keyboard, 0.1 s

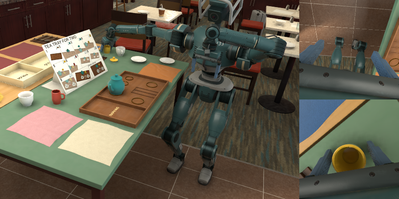R -287 788 2154, -28 92 28, 71 0 70, 79. L 320 551 1284, 0 100 0, -87 0 50, 110. Base. Camera 810, 4 49 87, 100 -8 0

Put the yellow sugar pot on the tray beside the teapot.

R> x5
